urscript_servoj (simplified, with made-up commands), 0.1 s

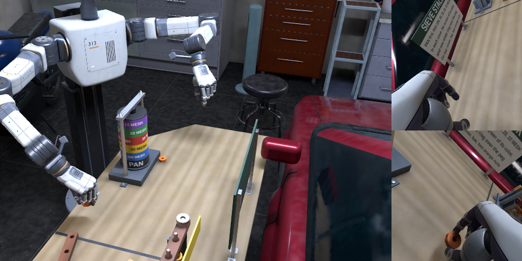R joints 84 55 -96 59 120 -51 -49, 666 -411 71, 1 0 -100, 76 65 0, 15, tips 15 25 124, 15 65 126, 6 44 67, -10 40 60, -21 40 54. L joints 99 49 -93 108 72 -64 45, 583 159 208, 0 1 -100, -95 32 0, 23, tips 15 -21 124, 15 -73 125, 7 -43 74, -10 -40 66, -21 -39 60. Torso joints 684. Base. Camera 1562 -799 917, -61 59 -53, 68 73 3
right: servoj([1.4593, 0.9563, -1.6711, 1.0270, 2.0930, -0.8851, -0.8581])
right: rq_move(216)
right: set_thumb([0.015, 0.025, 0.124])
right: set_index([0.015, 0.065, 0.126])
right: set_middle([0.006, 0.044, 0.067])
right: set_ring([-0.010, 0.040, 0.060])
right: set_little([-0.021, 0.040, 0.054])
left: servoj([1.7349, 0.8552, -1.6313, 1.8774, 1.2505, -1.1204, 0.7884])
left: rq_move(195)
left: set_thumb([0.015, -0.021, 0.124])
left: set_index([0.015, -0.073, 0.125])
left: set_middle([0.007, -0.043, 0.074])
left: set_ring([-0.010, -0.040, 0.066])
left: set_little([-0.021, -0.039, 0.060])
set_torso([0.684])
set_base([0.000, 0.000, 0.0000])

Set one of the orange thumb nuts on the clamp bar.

right: servoj([1.5547, 0.9621, -1.6846, 1.0608, 2.1425, -1.0293, -0.9548])
right: rq_move(255)
right: set_thumb([0.016, 0.031, 0.123])
right: set_index([0.016, 0.058, 0.124])
right: set_middle([0.006, 0.044, 0.066])
right: set_ring([-0.010, 0.041, 0.058])
right: set_little([-0.021, 0.040, 0.053])
left: servoj([1.7435, 0.8539, -1.6265, 1.8742, 1.2614, -1.1285, 0.7831])
left: set_thumb([0.015, -0.020, 0.124])
left: set_middle([0.006, -0.043, 0.074])
left: set_ring([-0.010, -0.040, 0.065])
set_torso([0.678])
